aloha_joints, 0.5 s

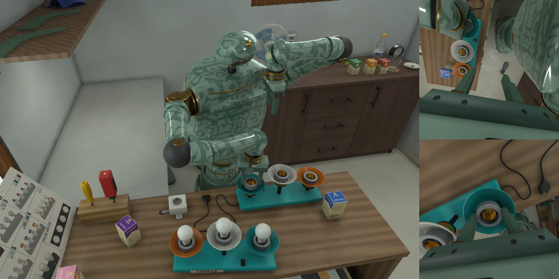R joints 104 29 -101 122 -121 98 -85, 385 -84 117, 0 -1 -100, -53 -85 1, 54. L joints 139 23 -82 116 -85 115 -51, 296 53 376, 0 1 -100, -94 34 0, 58. Torso joints 278. Base. Camera 1027 -581 949, -71 35 -61, 47 88 -3
[2.424, 0.406, -1.429, 2.031, -1.490, 2.007, -0.885, 0.53, 1.816, 0.504, -1.756, 2.121, -2.112, 1.705, -1.491, 0.49, 0.278, 0.000, 0.000, 0.000]

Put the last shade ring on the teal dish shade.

[2.422, 0.406, -1.430, 2.032, -1.491, 2.006, -0.885, 0.53, 1.670, 0.519, -1.611, 2.128, -2.271, 1.880, -0.489, 0.44, 0.279, 0.000, 0.000, -0.001]
